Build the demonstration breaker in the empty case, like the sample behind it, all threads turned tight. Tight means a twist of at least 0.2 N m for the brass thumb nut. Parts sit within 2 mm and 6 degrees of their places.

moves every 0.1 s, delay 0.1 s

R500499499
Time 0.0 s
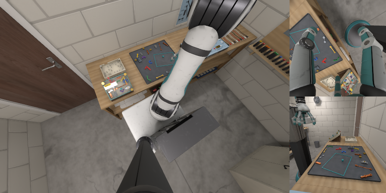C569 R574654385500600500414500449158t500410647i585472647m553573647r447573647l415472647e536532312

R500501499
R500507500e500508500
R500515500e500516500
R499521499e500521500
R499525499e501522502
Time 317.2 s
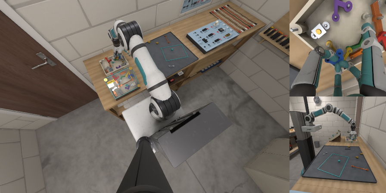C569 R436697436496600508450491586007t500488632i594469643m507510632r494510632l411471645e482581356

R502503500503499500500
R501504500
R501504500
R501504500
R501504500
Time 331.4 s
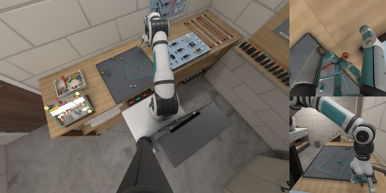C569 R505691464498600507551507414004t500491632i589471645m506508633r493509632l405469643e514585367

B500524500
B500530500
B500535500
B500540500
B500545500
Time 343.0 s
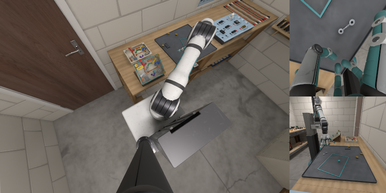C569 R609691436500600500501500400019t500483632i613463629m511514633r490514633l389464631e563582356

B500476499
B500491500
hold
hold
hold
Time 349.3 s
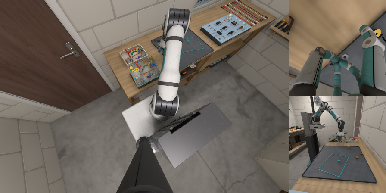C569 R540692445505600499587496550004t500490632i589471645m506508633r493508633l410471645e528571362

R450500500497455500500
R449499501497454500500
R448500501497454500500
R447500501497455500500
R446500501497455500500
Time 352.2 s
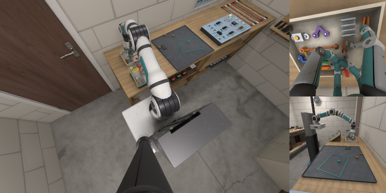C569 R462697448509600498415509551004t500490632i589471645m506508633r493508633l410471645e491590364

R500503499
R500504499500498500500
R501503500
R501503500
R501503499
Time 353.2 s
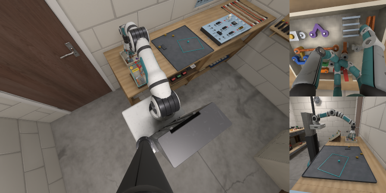C569 R462701448510600499413509548004t500490632i589471645m506508633r493508633l410470644e491593364

hold
hold
R501499499500500500500
hold
hold
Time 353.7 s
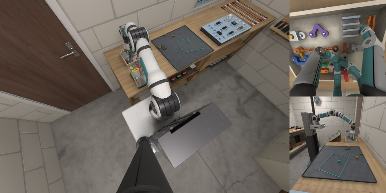C569 R462701448510599499413509548004t500490632i589471645m506508633r493508633l410470644e491593364

hold
R501499499500500500500
hold
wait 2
Rt500505497
Rt500502499m497497497r504497497
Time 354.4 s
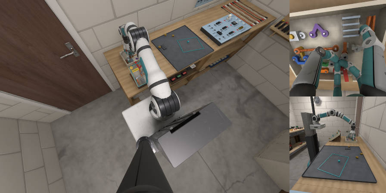C569 R462701448510599499413510548004t500490632i589471645m506508633r493508633l410470644e491593364

Rt500500499m500499500r501500500l500499500
Rt500499500m500501500r500501500l500499500
Rm501501500r499501500l500501500
Rt500499499r499501499l500501500
Rt500498499m501502499r499501499
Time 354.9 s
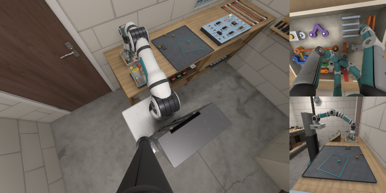C569 R462701448510599499413510548007t500489632i589471645m507509634r492509634l410470644e491593364

Rt500495500i503499499m502504499r497504499l497499499
Ri512496494r498504500l489497494
Ri513496492l481495488
Ri512497493m501501500l483495488
R501498499i512497491l487496490
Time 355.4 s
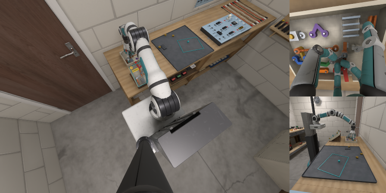C569 R462701448510599499413510548016t500484632i600467639m509513633r490513633l397466637e491593364

R501496499499500501500i511497492
R500491499i508498493
R500485500
R499481501i502499498
R498479503500500501500
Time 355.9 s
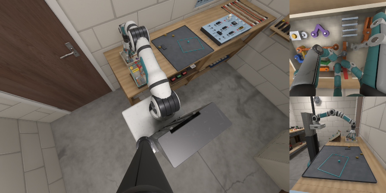C569 R462696448509600498413509548016t500484632i612464630m510513632r490513633l387463629e491590363

R497479506500500502500
R497479509501500503500
R498482509501500503500
R498486506
R499491503500500501500
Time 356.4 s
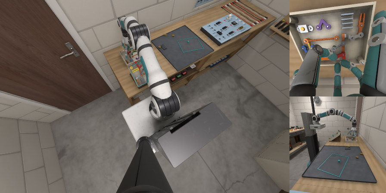C569 R460686452505600499413505548016t500484632i613463629m510513632r490513633l387463629e492589364

R499496501
hold
R501499499
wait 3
Rt500496503i499501501m502503503r498503503l501501501
Rt500480513i492503507m512517513r488517513l508503507
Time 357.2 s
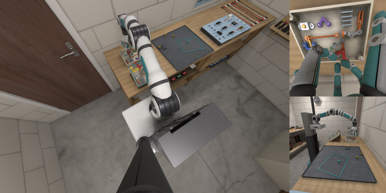C569 R459685453505600499413505548016t500484632i612463629m510513633r490513633l387463629e492589364

Rt500458518i482506513m525534517r476534517l518506513
Rt500444513i477507515m535548512r465548512l523507515
Rt500446501i480506511m532544502r468544502l520506511
Ri488504506m522530497r478530496
hold
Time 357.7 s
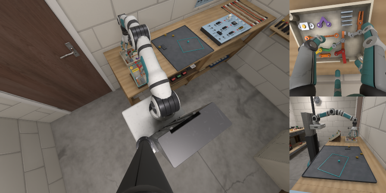C569 R459685453505600499413505548142t500420649i589471645m546564649r453564650l411471645e492589364

Rt500495499m504505498
Rr499502499
Rt500501500i499500500
R502496499t500509500i496501500m498497500r502497500l504501500
R503492499t500512500i493502500m496494500r504494500l508503500
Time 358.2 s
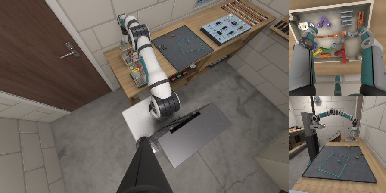C569 R459685453505600499413505548158t500411647i585472647m553573647r447573647l414472646e492589364

R511492499t500511500i491503500m494492500r506492500l510503500
R521496498500499501500t500508500i490503500m494492500r506492500l510503500
R533500497500497501500t500505500i490503500m494492500r506492500l510503500
R544502497500495501500t500504500i490503500m494491500r506491500l510503500
R553504497500494501500t500504500i489504500m494492500r507491500l511504500
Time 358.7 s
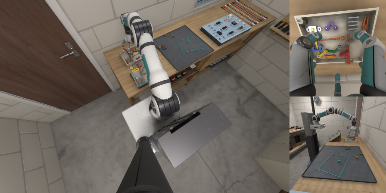C569 R470683452504600499411504546133t500426647i571477647m544561647r456561647l429477647e499581363

R559506497500493501500t500505500i489504500m494491500r507491500l511504500
R561506496500493501500t500506500i489504500m494491500r507491500l511504500
R561506496500492501500t500507500i489503500m493491500r507491500l511504500
R560506496501492501500t500508500i489503500m493491500r507491500l511504500
R559506496501493501500t500508500i489504500m493491500r507491500l511504500
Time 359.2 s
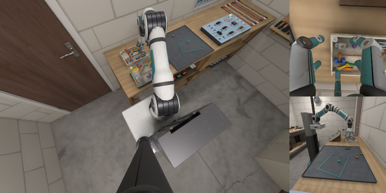C569 R502687451501600499405502533105t500435647i555482647m535548647r466547647l445482647e515574363

R553505496500494501500t500509500i489504500m493491500r507490500l511503500
R545504496500495500500t500508500i489504500m493491500r507490500l512503500
R535503497500496500500t500509500i488504500m493491500r507490500l512503500
R527502498t500510500i488504500m493490500r507490500l512504500
R518501498500499500500t500511500i488504500m493490500r507490500l511504500
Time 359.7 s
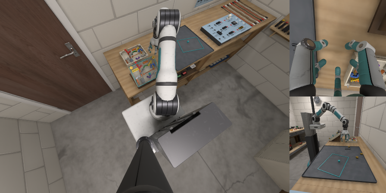C569 R527690450500600500403500523074t500448647i539487647m525534647r476533647l462487647e525573363

R510500499t500511500i489504500m493490500r507490500l511504500
R504499499t500511500i489503500m493490500r507490500l510504500
Rt500511499i494502499m496495499r504495499l505502499
Rt500511499i495501499m496495499r503496499l504501499
Rt500511500
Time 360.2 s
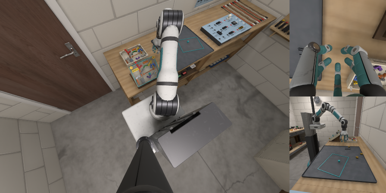C569 R531690449500600500403500523042t500465647i525492647m516522647r485521647l475492647e527573363

Rt500501499i497501499m498497499r502497499l503501499
Rt500504498i491503496m494491496r506492496l510503496
Rt500502500i500500501m500499500r500500501l501500500
R499499498m501501501r499502501
Rt500502501i504499502l496499502
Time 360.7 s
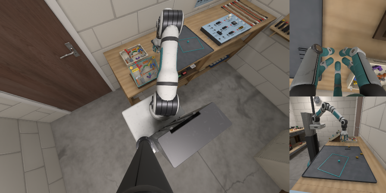C569 R531690449500600500403500523029t500473646i520493645m512516645r488517645l481494645e527573363

Rt500501499i498501499m499499499r501498499l501501500
Rt500506498i491503496m494493496r505492496l509503497
Rt500500501i500500499m500501500r500499500l499500500
Rt500503500i498501499m498498499r502498499l502501499 B500499500
Rt500499501i506498502m504505502r496505502l494498502 B500495500
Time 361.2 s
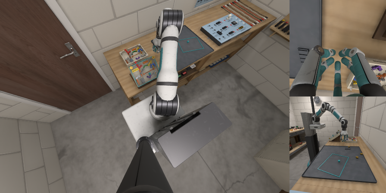C569 R530690449500600500403500523024t500477646i518494644m511516644r489515645l482494645e527573363

Rm503503502 B500486500
R501499500 B500476500
Rr499502501 B500467500
B500459500
B500452500
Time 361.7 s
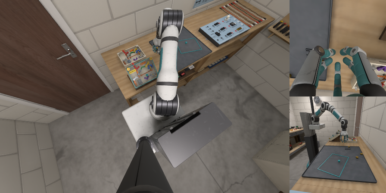C569 R531690450500600500403500523031t500477646i522493646m514519647r486519646l477493646e529573365

B500446500
B500441500
B500438500
B500435500
B500434500
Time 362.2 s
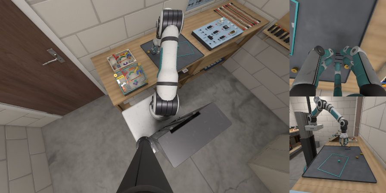C569 R530690449500600500403500523031t500477646i523493646m514519647r486520647l477493646e530573365

B500434500
B500436500
B500439500
B500444500
B500449500
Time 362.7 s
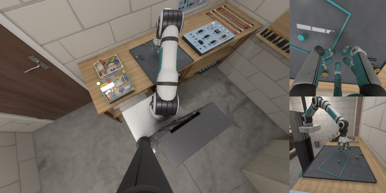C569 R530690449500600500403500523031t500476646i523493646m514519647r486520647l477493646e529573364

B500456500
B500463500
B500471500
B500480500
B500490500
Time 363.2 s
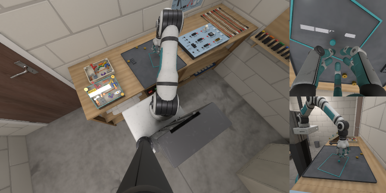C569 R530690449500600500403500523031t500476646i523493646m514519647r486520647l477493646e526573363

hold
hold
hold
hold
hold
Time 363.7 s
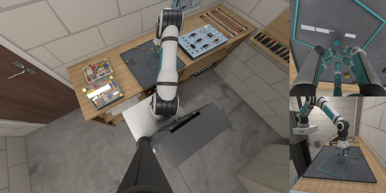C569 R530690449500600500403500523031t500476646i523493646m514519647r486520647l477493646e527573363

hold
hold
hold
R502500500
R504501501
R504501501
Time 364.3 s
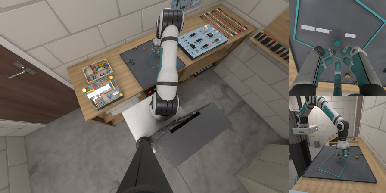C569 R531691450500600500403500523031t500476646i523493646m514519647r486520647l477493646e527574363

hold
hold
hold
R502501496
R505503493500499500500
R508505490
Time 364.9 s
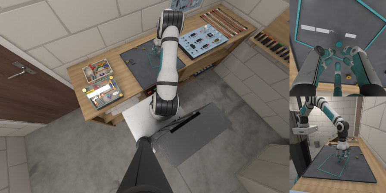C569 R532692449500600500403500523031t500476646i523493646m514519647r486520647l477493646e528574363

R509508488500499500500
R507513489
R505516492
R503516495
R502513497
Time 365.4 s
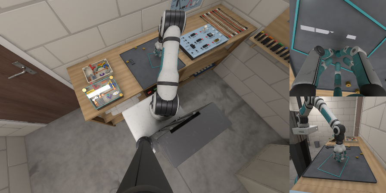C569 R536698445500600500402500521031t500476646i523493646m514519647r486520647l477493646e530575364

R501508498
R500503499
hold
hold
hold
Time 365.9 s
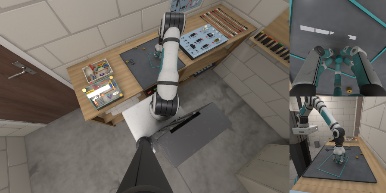C569 R536702444500600500402500521031t500477646i523493646m514519647r486520647l477493646e530576364

Rt500503500i498501500m498497500r502497500l503501500
Rt500504500i496501500m497496500r503496500l504501500
Rt500504500m497496500r503496500l504501500
Rt500504500i496501500m497496500r503496500l504501500
Rt500504500i496501500m498498500r503496500l504501500
Rt500504500i496501500m500500499r503496500l504501500
Rt500504500i496501500m500500499r503495499l505501500
